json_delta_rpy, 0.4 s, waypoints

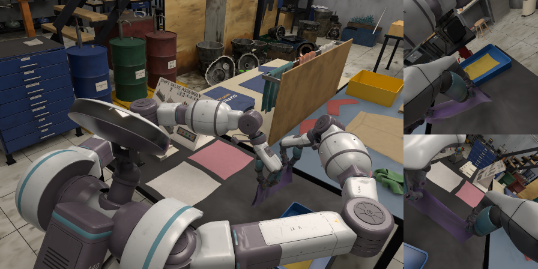R 809 -304 171, 1 0 -100, 19 98 0, 0, tips 21 47 154, 31 62 155, 4 58 153. L 630 -266 169, 0 0 -100, 19 98 0, 0, tips 21 -47 154, 30 -63 155, 6 -60 154. Base. Camera -274 -463 941, 74 40 -53, 50 -86 5

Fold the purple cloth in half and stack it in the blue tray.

{"right": {"position": {"x": -57.2, "y": -26.5, "z": -0.5}, "rotation": {"roll": 0.4, "pitch": 0.4, "yaw": 0.5}, "thumb": {"thumb_x": 4.6, "thumb_y": 38.1, "thumb_z": -17.4}, "index": {"index_x": -3.2, "index_y": -23.6, "index_z": -11.0}, "middle": {"middle_x": 2.5, "middle_y": -7.5, "middle_z": -4.5}}, "left": {"position": {"x": -57.6, "y": -26.3, "z": 0.0}, "rotation": {"roll": -0.1, "pitch": 0.3, "yaw": -0.1}, "thumb": {"thumb_x": 5.2, "thumb_y": -37.1, "thumb_z": -16.7}, "index": {"index_x": -2.5, "index_y": 25.5, "index_z": -11.9}, "middle": {"middle_x": 0.3, "middle_y": 9.6, "middle_z": -5.8}}, "base": {"forward": 0.0, "left": -0.1, "turn_left": 0.0}}
